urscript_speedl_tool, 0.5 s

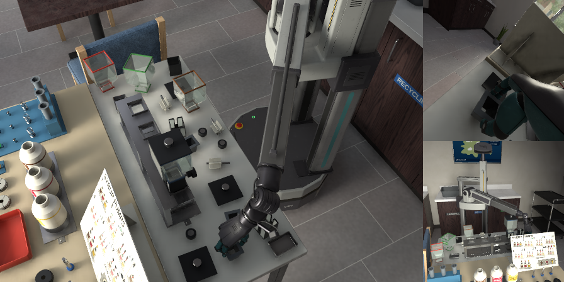R 60 1254 502, 0 100 0, -89 0 -45, 53, tips 15 14 122, 23 82 123, 7 82 123, -8 29 69, -16 30 60. Base. Camera 1322, -1 80 60, 100 1 0

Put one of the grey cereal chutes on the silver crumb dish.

speedl(in_tool([-0.146, -0.019, -0.137, 0.00, 0.00, 0.00]), a=5)
rq_move(150)
set_thumb([0.000, 0.011, -0.002])
set_index([-0.001, -0.006, 0.000])
set_middle([-0.002, -0.006, -0.001])
set_ring([-0.001, 0.001, -0.005])
set_little([-0.001, 0.002, 0.000])
set_base([0.000, 0.000, 0.000])
